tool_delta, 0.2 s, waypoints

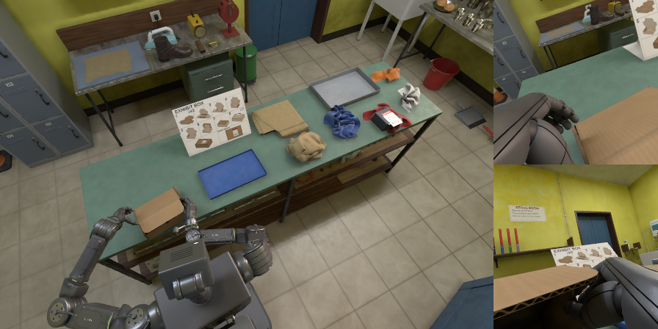R -346 1239 550, -67 36 65, 46 -49 74, 0, tips 16 39 102, 18 54 106, 3 46 104, -11 45 102, -23 46 92. L -538 1160 443, 36 92 15, 56 -8 -83, 63, tips 12 -2 104, 18 -77 105, 3 -77 105, -10 -78 102, -23 -77 91. Base. Camera 2177, -1 85 53, 100 1 0

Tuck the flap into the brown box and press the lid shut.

R499499501500500500500t497513494i499483494m500499500l500500500 L544499519482490505509t500506500i500494500m500494500r500494500l500493497 B500500500
